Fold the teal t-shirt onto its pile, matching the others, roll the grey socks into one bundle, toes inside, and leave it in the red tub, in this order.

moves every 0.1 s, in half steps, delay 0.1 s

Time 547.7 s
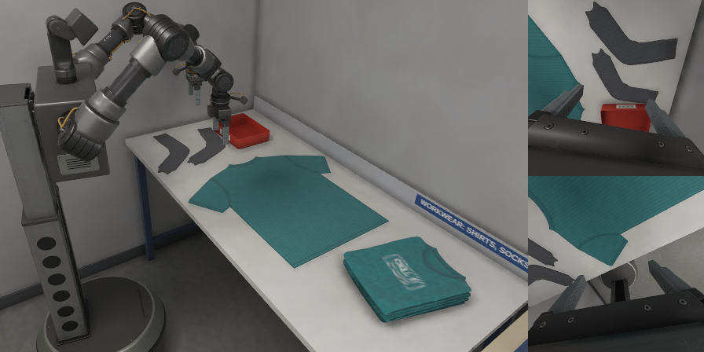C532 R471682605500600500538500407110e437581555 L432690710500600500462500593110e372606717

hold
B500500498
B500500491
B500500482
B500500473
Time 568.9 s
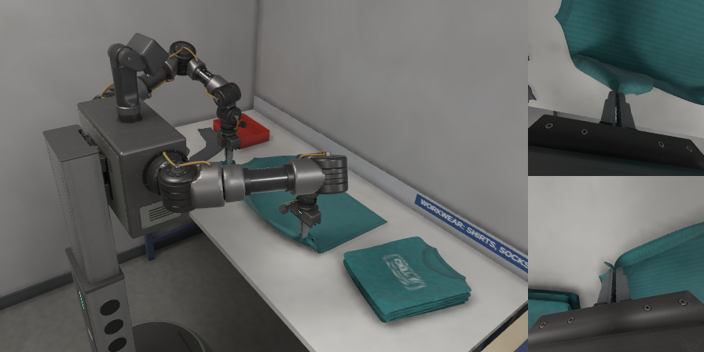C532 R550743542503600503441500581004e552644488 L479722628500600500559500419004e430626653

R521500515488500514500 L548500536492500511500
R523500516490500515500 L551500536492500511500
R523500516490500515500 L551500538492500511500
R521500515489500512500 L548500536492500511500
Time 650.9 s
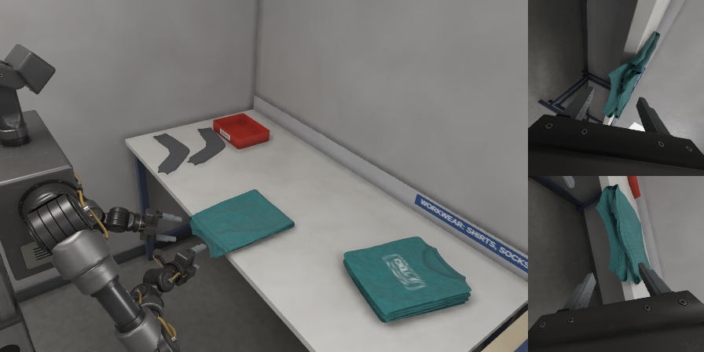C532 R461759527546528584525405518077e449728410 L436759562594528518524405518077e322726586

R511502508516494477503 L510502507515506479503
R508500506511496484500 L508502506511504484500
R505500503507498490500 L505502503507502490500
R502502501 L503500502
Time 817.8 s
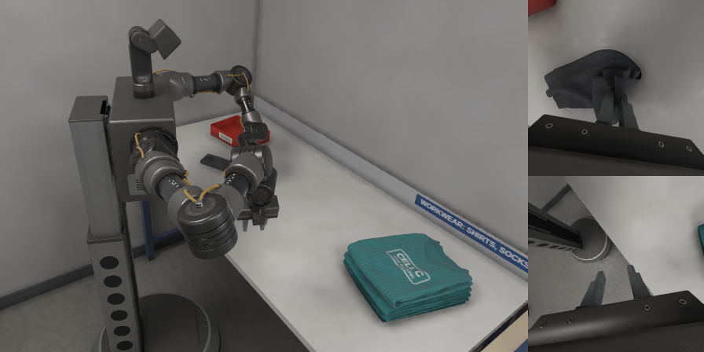C532 R505695491493594533598500519039e482631412 L483758666477589539546546424011e482654679

hold
hold
L499502502499500502495
hold
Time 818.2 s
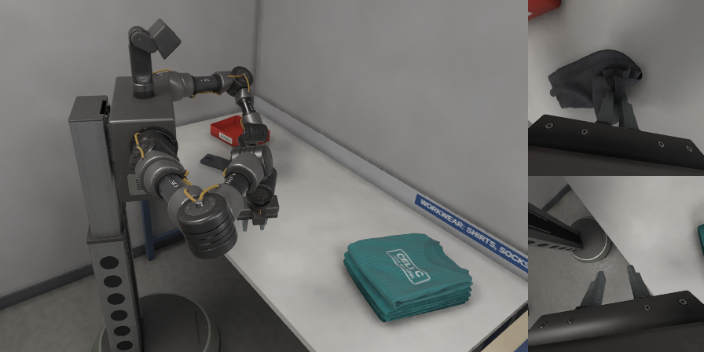C532 R505695491493594533598500519039e482631412 L482758667476588540546547425010e483655678

L500502500500500500495
L499500502500500500495
L499500502500500500495
hold
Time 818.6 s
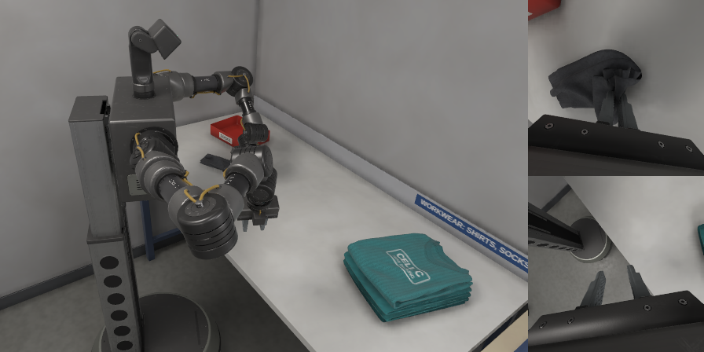C532 R505695491493594534598500519039e482631412 L482758667476588540545547424009e483654678

hold
hold
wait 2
L500498500497500498500
L499494502493500495500
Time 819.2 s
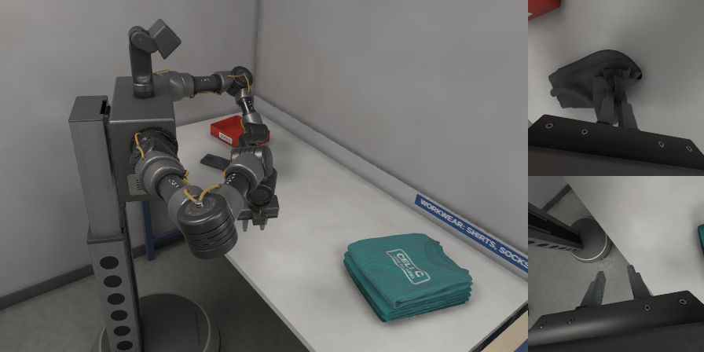C532 R505695491493594534598500519039e482631412 L482758667476588540546547424009e483654678

L498486503486498492500
L497480505481498489500e454468556
L495476507476496486500e437462568
L493474507471496482500
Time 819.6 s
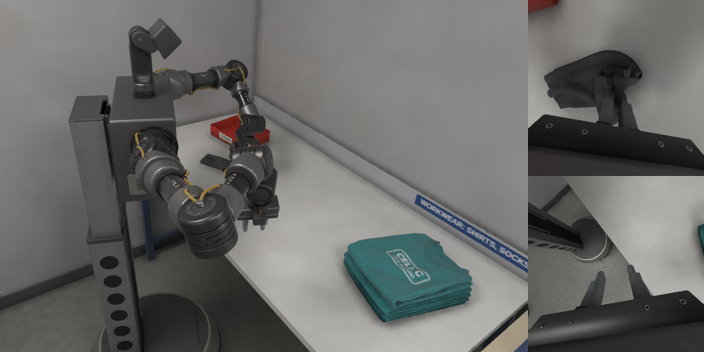C532 R505695491493594534598500519039e482631412 L482754668482594530549535420009e477650685

L490476510469494481500
L489476512471492479500e391492580
L485480514472490481500e380506574
L484484516472488481500e375510564
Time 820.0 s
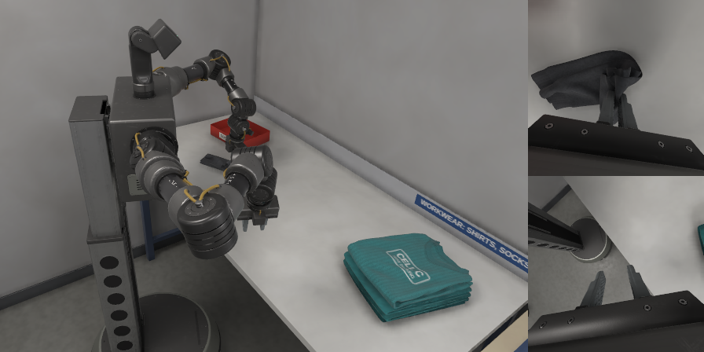C532 R505695491493594534598500519039e482631412 L480749670494599510556511418009e458646701

L483488517472488481500
L481492516473488479500
L481496516475488480500
L480496518475486480500
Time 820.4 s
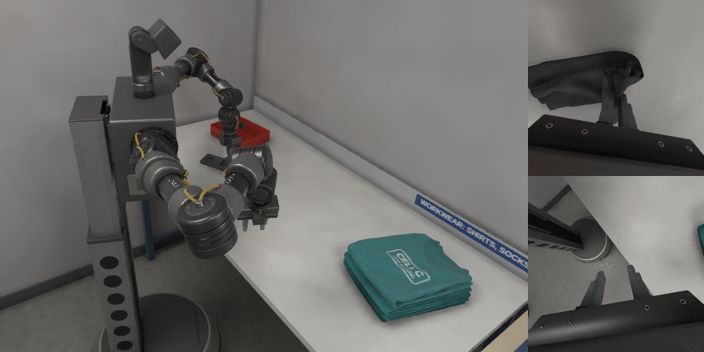C532 R505695491493594534598500519039e482631412 L476747673508599490563488423009e432648712

L479498520476486478500
L478498521476484476500
L478498521476484476500
L477498518477486477500
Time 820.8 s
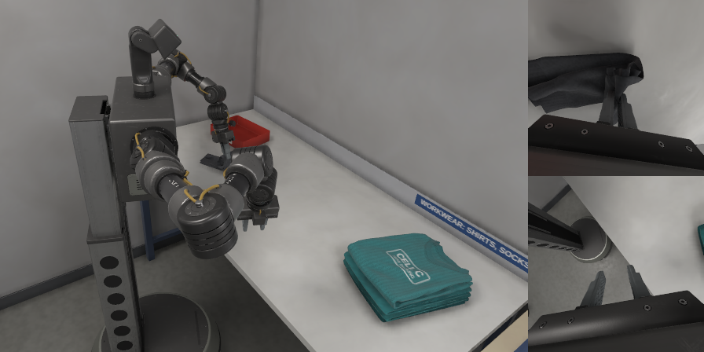C532 R505695491493594534598500519039e482631412 L472747677525594475567465434008e408650716

L477502518478484475500
L477506518478484475500
L476512520480484476500
L476514520481482475500
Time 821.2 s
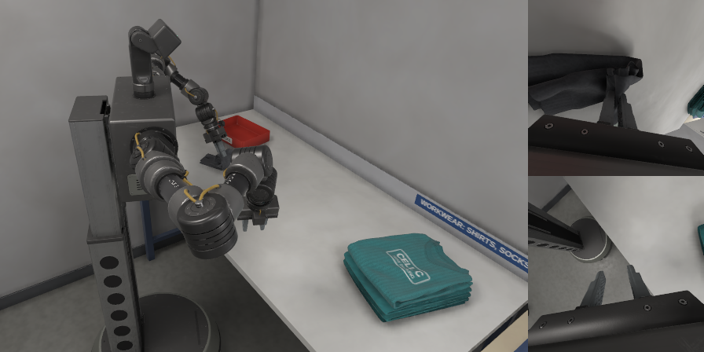C532 R505695491493594534598500519039e482631412 L467747681544583465565444448008e390651714

L477516518481482475500
L479518517484484474500
L482520515486486478500e505502503
L485518511489488480500e518506505
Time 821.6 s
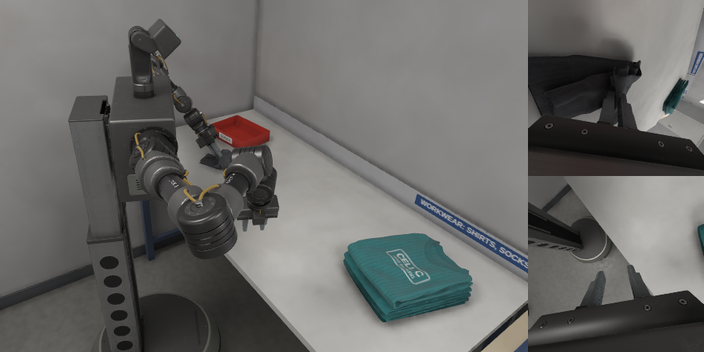C532 R505695491493594534598500519039e482631412 L463751685561569462559428463008e382651712

L490514508492492487500
L494510505496496492500
L499504502498498496500
L498502499500498497500
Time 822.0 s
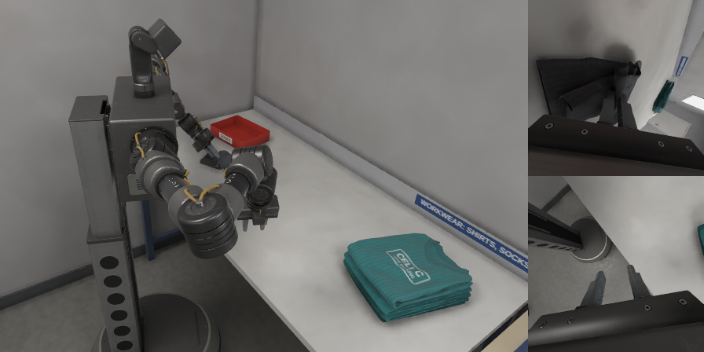C532 R505695491493594533598500519039e482631412 L461754687568562462554422469008e385652713

hold
hold
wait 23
L500498500498500499504
hold
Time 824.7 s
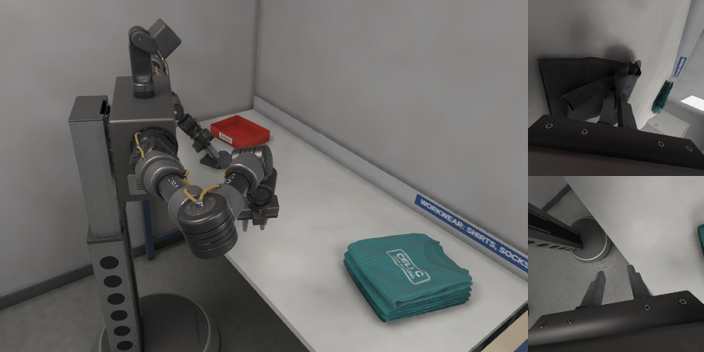C532 R505695491493594533598500519039e482631412 L461754687569562463554421470008e386652713

L500500500500500500510
L499500502
L496498502
L495498504
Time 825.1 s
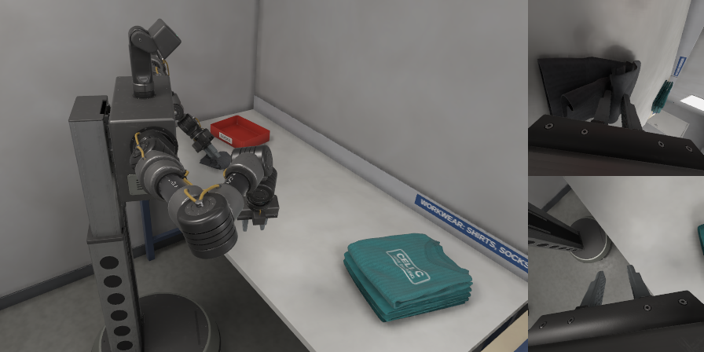C532 R505695491493594533598500519039e482631412 L461754687569562462554421470018e386652713

L485496507499500502506
Re498500499 L471494517500500503500e482484497
L458488525506500509505
L454480527511502520500
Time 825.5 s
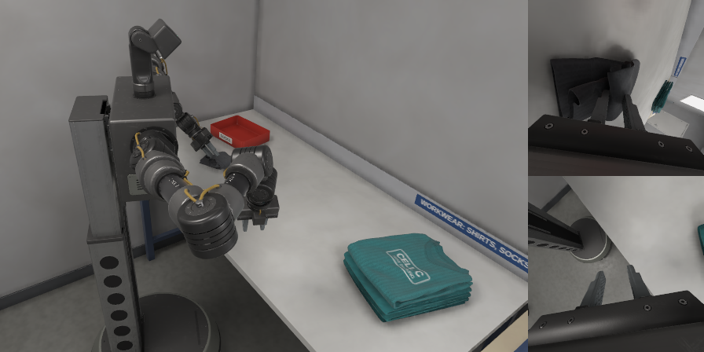C532 R505695491493594534598500519039e482631412 L458753689569562462554422470024e383651713

L465470522515502528505
L478470511517504531500
L492470501519506533503
L503470500520508534500
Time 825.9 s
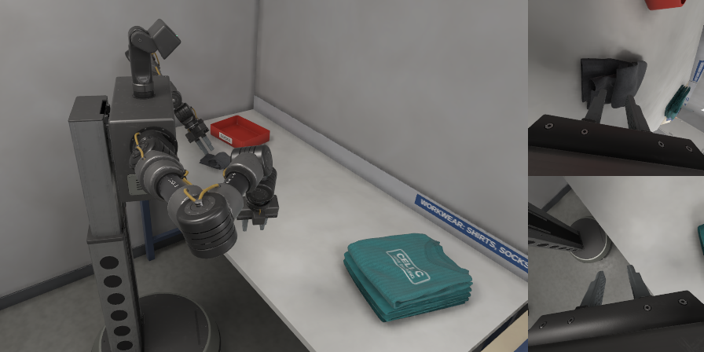C532 R505695491493594533598500519039e482631412 L450748693556576468566435462034e374643710

L507472497520508534504
L509474494520508534500
L510476492520510534503
L513480492520510534500
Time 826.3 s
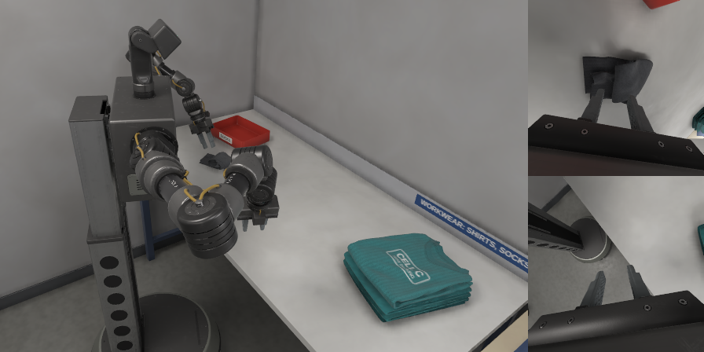C532 R505695491493594533598500519039e482631412 L451742693535591478577459451041e376641710

L516488491521508532503
L516494491523506530500
L518498488523506530503
L522502486521508529500
